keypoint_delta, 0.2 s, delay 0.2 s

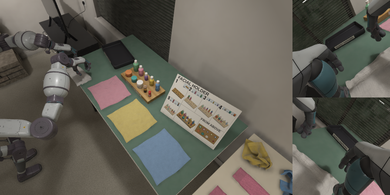R -497 955 988, 5 100 6, 60 -8 80, 48, tips 21 24 153, 30 92 154, 6 92 154. L -631 954 1128, 7 100 4, -83 8 -55, 48, tips 21 -24 153, 30 -92 155, 6 -93 154. Base. Camera 1054, -1 80 60, 100 1 0

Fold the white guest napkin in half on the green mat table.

R439501446538507549544469546t500499500 L440501464551507535556468528t500500500 B500500500
